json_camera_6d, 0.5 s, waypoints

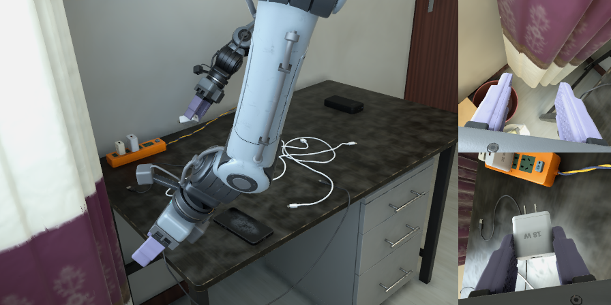R -114 -115 1381, -56 83 10, 35 12 93, 41. L -136 161 755, -59 62 52, 27 -45 85, 50. Base. Camera 1380, -7 -89 -45
{"right": {"position": [-0.114, -0.115, 1.381], "rotation": [-0.753, -0.551, 0.359, 0.353, 0.123, 0.928], "gripper": 0.041}, "left": {"position": [-0.136, 0.161, 0.755], "rotation": [-0.757, -0.646, -0.097, 0.275, -0.449, 0.850], "gripper": 0.050}, "base": [0.000, 0.000, 0.000]}

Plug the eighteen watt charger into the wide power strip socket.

{"right": {"position": [-0.169, -0.122, 1.382], "rotation": [-0.306, -0.259, 0.916, 0.795, 0.460, 0.395], "gripper": 0.031}, "left": {"position": [-0.136, 0.161, 0.755], "rotation": [-0.757, -0.646, -0.096, 0.275, -0.448, 0.850], "gripper": 0.050}, "base": [0.000, 0.000, 0.000]}
